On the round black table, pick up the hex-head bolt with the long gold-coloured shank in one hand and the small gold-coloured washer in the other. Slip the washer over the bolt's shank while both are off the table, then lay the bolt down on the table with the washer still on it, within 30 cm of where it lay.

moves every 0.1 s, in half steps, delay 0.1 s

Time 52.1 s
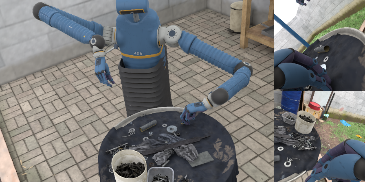C535 R431738616532594489473498404004t517528644i515561642m506534581r491531570e328664723 L530792583464593499593536503000t514467644i524453642m506454642r491465560e629782683

L499496502
hold
hold
L501496503t501497500i500501500m500501500
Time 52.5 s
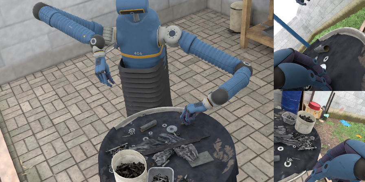C535 R432738616532594489473498404004t517528644i515561642m506534581r491531570e328664723 L530793583464593499593536503000t514467644i524453642m506454642r491465560e629782683

Lt500499500i500501500m500501500
L503496502t500501500i500499500m500499500
L503496502
L503496502t500501500i500499499m500498499
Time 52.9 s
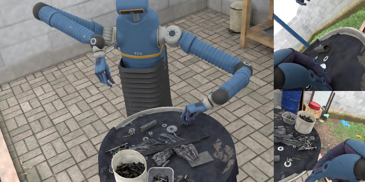C535 R432738616532594489473498404004t517528644i515561642m506534581r491531570e328664723 L531793583464593499593536503001t514468644i524452643m506453642r491465560e629782683

L501494503t500502501i500499500m500498500
L501492503t500505501i500495500m500495500
L499490502t500504500i500493500m500493500r500502504
L499488502r500502506
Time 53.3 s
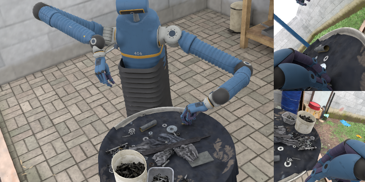C535 R432738616532594489473498404004t517528644i515561642m506534581r491531570e328664723 L531792583464593499593536503007t514472645i524449642m506450642r491465560e629782683

L498482503t501499499r500502508
L498470503r500501506
L501454503r500501504
L507432504e497480486
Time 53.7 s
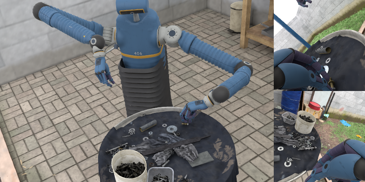C535 R432738616532594489473498404004t517528644i515561642m506534581r491531570e328664723 L531788583464593499593536503011t515471644i524445642m506445642r491468569e629781682

L515414507t500501500r500500501e500474488
L531406510e504470493
L544406513e508468498
L550412515e509470501
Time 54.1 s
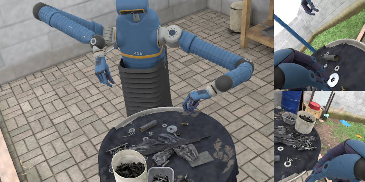C535 R431738616532594489473498404004t517528644i515561642m506534581r491531570e328664723 L537771584465594499593535503011t515471644i524445642m506445642r491468570e630776681

L545424514e508476503
R499496502 L536440511e504482500
L524456508e499490497
L511476505e498496496
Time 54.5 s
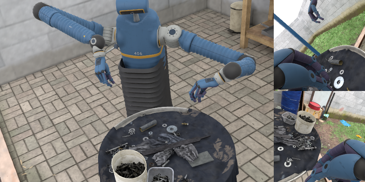C535 R432738616532594489473498404004t517528644i515561642m506534581r491531570e328664723 L546757586464593499593536503011t515471644i524445642m506445642r491468570e633769682

L502488504
hold
hold
hold
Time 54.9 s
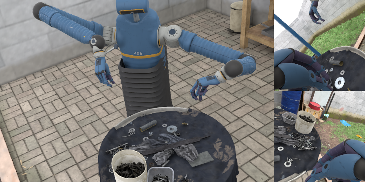C535 R432738616532594490473498404004t517528644i515561642m506534581r491531570e328664723 L547755586464593499593536503011t515471644i524445642m506445642r491468570e633768682

hold
hold
hold
hold
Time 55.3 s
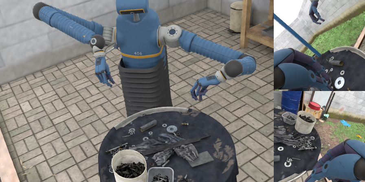C535 R432738616532594489473498404004t517528644i515561642m506534581r491531570e328664723 L547755586464593499593536503011t515471644i524445642m506445642r491468570e633768682

hold
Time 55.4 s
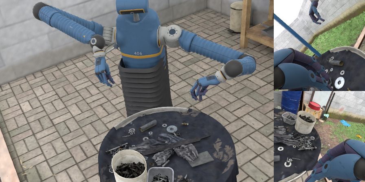C535 R432738616532594489473498404004t517528644i515561642m506534581r491531570e328664723 L547755586464593499593536503011t515471644i524445642m506445642r491468570e633768682

hold
hold
hold
hold
hold
hold
hold
hold
hold
hold
hold
hold
hold
hold
hold
hold
Rt499494499
hold
hold
Rt498496499
hold
hold
hold
hold
hold
hold
hold
hold
hold
hold
hold
hold
hold
hold
hold
hold
Rt499496498
hold
hold
hold
hold
hold
hold
hold
hold
hold
hold
hold
hold
hold
hold
hold
hold
hold
hold
hold
hold
hold
hold
hold
hold
hold
hold
hold
hold
hold
Rt499494499
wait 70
Rt498496499
done
